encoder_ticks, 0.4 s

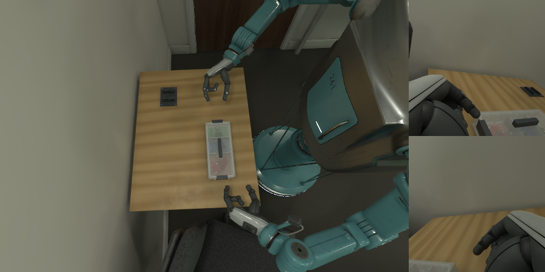R joints 34 55 -52 117 48 -23 74, 467 -97 92, -2 84 -53, 100 2 0, 29, tips 15 16 124, 15 77 125, 6 43 73. L joints -4 19 22 120 77 -73 16, 410 232 95, 2 -85 -53, -100 -2 0, 32, tips 15 -15 124, 15 -79 126, 6 -44 74. Torso joints 265. Base. Camera 508 278 737, 1 -33 -94, -100 2 -1
2432,2669,1462,3384,2593,1788,2886,29,15,16,124,15,77,125,6,43,73,2007,2263,2301,3415,2919,1222,2226,32,15,-15,124,15,-79,126,6,-44,74,265,0,0,2048

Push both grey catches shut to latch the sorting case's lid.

2453,2703,1461,3403,2633,1788,2881,29,15,16,124,15,77,125,6,43,74,1982,2269,2324,3463,2932,1209,2254,30,15,-16,124,15,-79,125,6,-43,75,264,0,0,2048
